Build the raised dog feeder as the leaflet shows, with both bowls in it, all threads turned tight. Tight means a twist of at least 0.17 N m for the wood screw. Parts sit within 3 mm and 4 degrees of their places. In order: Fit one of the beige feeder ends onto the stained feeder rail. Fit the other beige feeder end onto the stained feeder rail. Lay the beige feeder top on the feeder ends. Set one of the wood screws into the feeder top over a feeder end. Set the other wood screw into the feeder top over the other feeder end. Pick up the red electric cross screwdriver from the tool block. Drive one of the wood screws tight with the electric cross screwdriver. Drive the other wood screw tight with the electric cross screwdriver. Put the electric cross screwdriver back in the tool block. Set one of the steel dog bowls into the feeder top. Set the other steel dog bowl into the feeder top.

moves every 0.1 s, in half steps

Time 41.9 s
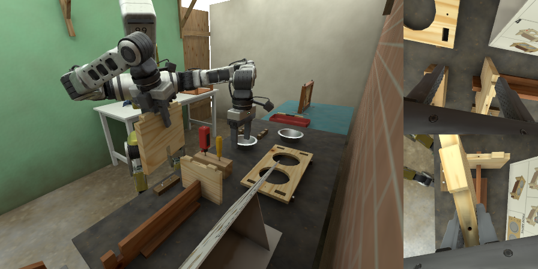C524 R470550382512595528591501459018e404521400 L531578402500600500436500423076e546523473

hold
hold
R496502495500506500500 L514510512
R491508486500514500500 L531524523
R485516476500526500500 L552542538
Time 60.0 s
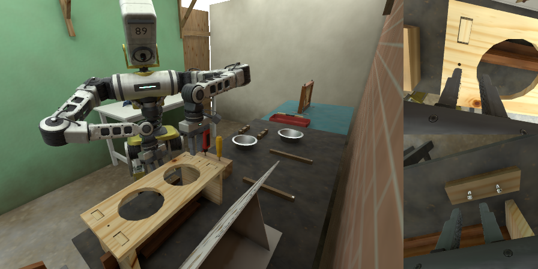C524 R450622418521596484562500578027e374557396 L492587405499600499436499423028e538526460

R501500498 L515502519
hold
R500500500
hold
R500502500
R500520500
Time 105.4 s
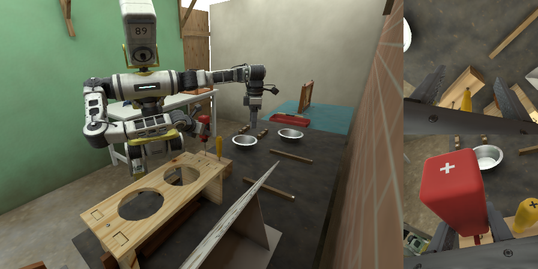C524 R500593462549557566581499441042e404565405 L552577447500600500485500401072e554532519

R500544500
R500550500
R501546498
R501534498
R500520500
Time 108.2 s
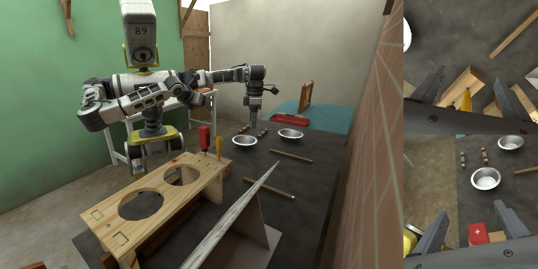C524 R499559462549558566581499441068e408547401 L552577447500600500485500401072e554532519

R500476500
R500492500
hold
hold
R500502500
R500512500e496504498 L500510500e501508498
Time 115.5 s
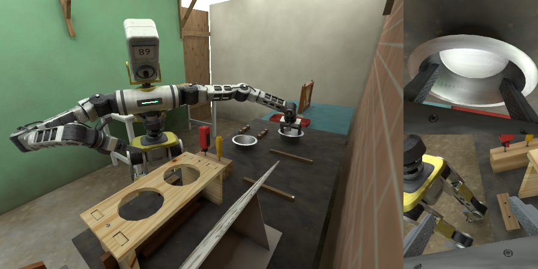C524 R423588422549557566581499441110e330570412 L636629531530588537422500563090e553557526

L481446433500516500500
L474454412500522500500
L468468402500524500500
L463476397500526500500
L459478397500526500500
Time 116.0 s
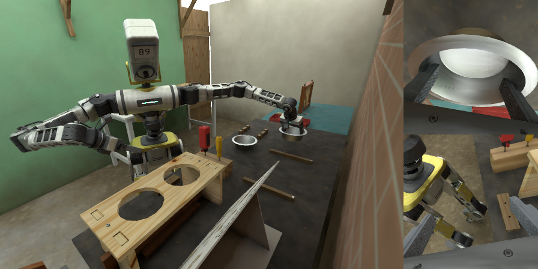C524 R423588422549557566581499441110e330570412 L629618509536588530436500577090e551555532

L452478401500526500500
L450476402499528502500
L446476404499528502500
L443476407500528500500
L437476409500528500500
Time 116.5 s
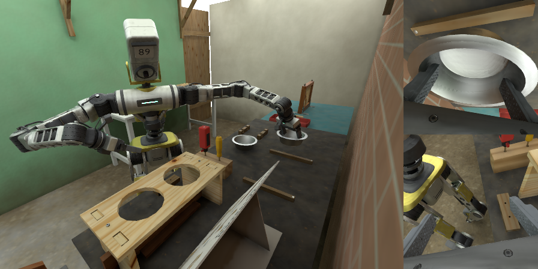C524 R423588422549557566581499441110e330570412 L615611483543588520458500591090e551554531

L436476410500530500500
L433476413499530502500
L429474416499528502500
L424474420500528500500
L424476422500530500500
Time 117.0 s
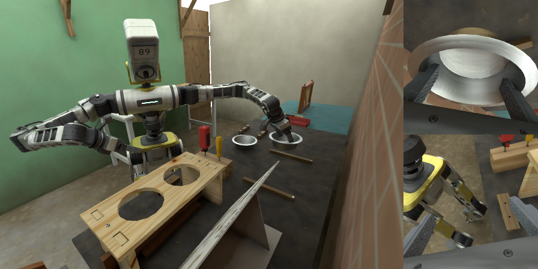C524 R423588422549557566581499441110e330570412 L596605459547588508484500599090e553554525

L423476424500530500500
Re500502500 L420474424499528502500e508490459
L416474427499528502500
L414472431500530500500
L413478434502530501500
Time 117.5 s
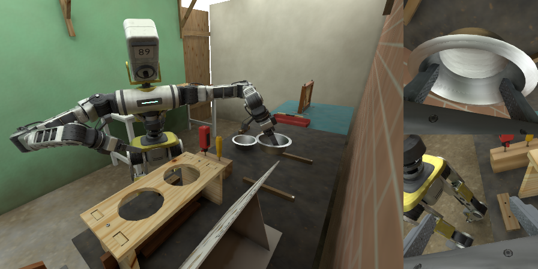C524 R423588422549557566581499441110e330570412 L574598439547588495511500599090e555552514

L413476434500528500500
L411476433500528500500
L410474435500528500500e498486436
L409474437500530500500e494482434
L408474438500530500500e489478431
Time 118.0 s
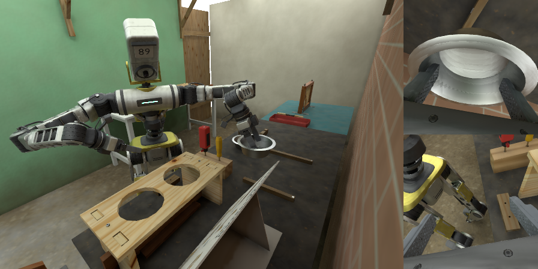C524 R423587422549557566581499441110e330570412 L551591422544588483537499593090e555549497

L405476439499528502500e485482429
L407476440499528502500
L404480441500528500500
R500500500 L404484441500530500500
L403490440500530500500
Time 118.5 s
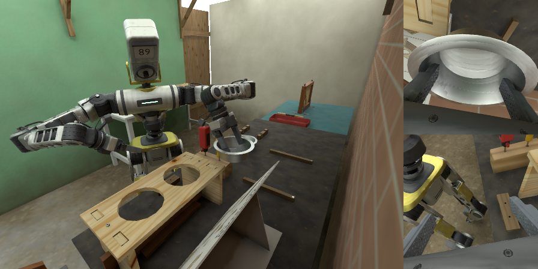C524 R423588422549557566581499441110e330570412 L525586406538588472560499580090e549545477

L403494440499530502500
L403496440499528502500e456486429
L403494440500528500500
L404494438498530499500
L404496438500530500500
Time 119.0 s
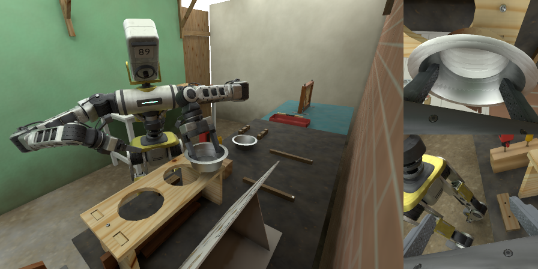C524 R423587422549557566581499441110e330570412 L499584389529588463580499561090e536543458

L406496438499530502500
L404494437499530502500
L404494437498530499500
L405494435498530499500
L409494432499530502500
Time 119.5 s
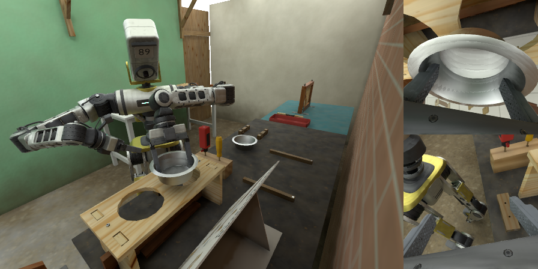C524 R423588422549557566581499441110e330570412 L473583372518588457593499537090e518542443

L412496431499530502500
L416504431498528499500
L422512437498526499500
L447524454497520501500
L473532474499512502500
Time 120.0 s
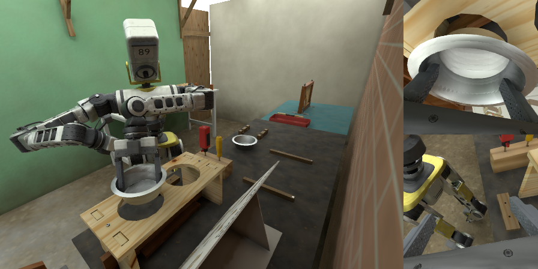C524 R423588422549557566581499441110e330570412 L452586356507588454599499513090e498545434

L493522487
hold
hold
L502500501
hold
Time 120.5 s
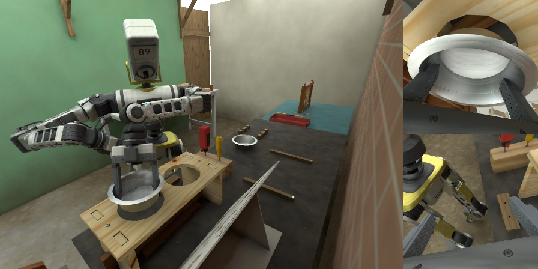C524 R423587422549557566581499441110e330570412 L451589354505588454599500511090e496547434

hold
L503520499498500499500
L504540497
L504552497
L502552496498498499500
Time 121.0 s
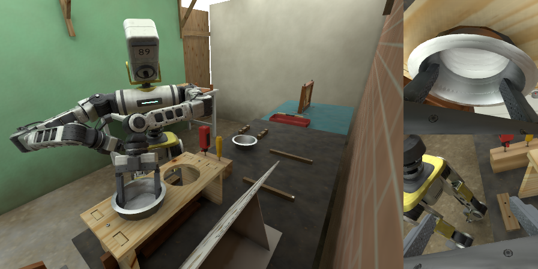C524 R423588422549557566581499441110e330570412 L452597354506588453599499511090e497550433

L502546496
L500534500500500500500
L502518501
hold
hold
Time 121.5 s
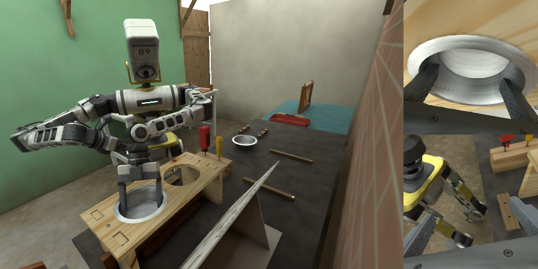C524 R423587422549557566581499441110e330570412 L452603353506588452599499512090e497554433

L500500500500500500490
L500500500500500500490
L500500500500500500494
hold
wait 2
L500498500
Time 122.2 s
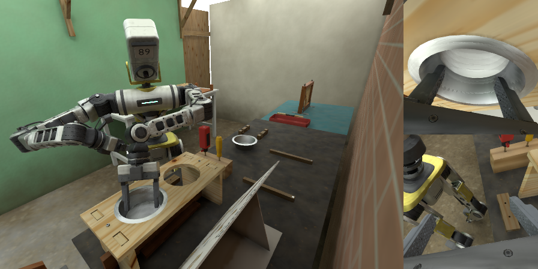C524 R423587422549557566581499441110e330570412 L452603353506588452599499512074e497554433

L500486500
L500470500
L500452500
L500442500
L500448500
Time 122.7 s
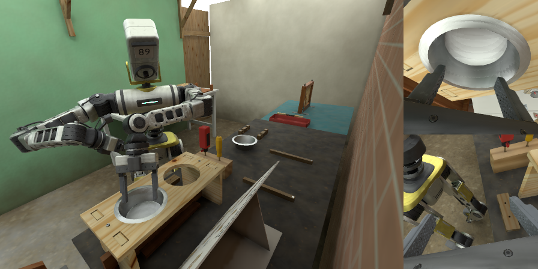C524 R423587422549557566581499441110e330570412 L452594353506588452599500512074e497549433

L500466500
L500484500
hold
hold
hold
B497500505
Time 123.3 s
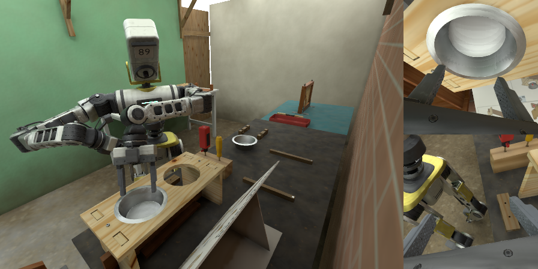C524 R423587422549557566581499441110e330570412 L452589353506588452599499512074e496547434

B491500518
L502500501 B483499535
B476499551
R502500501 B472499561
L502498501 B470498563
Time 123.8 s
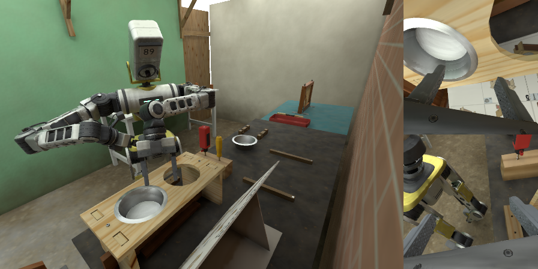C524 R430588431539557572588499453110e340570408 L469590367513588454597499526074e501547453

L502500501 B472498558
B478499547
B486500531
L499502497
R497500496
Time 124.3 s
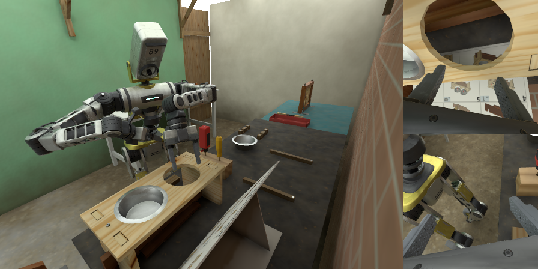C524 R436588442528557577594499467110e350570406 L484589385519588456592500540074e503547474

hold
R500500500 L498500499
hold
L500500500
hold
hold
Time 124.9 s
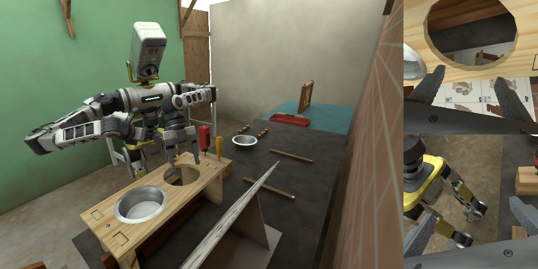C524 R436588442528557577594499466110e350570406 L483590384519588456592499539074e503547474

hold
L510494516500504500500
L522490536502508501500
L537486562504514502500
L548486581504520502500
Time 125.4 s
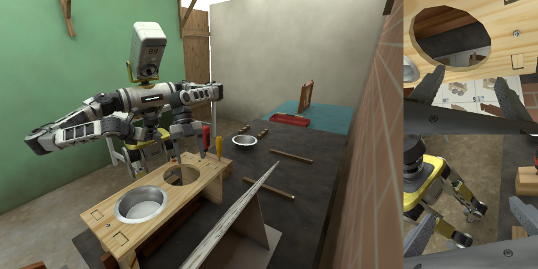C524 R436588442528557577594499466110e350570406 L489587394515588456595499532074e512546479

L554488591506524501500
L557490595506524501500
L556490597506524501500
L556492599506524501500
L557492598506524501500
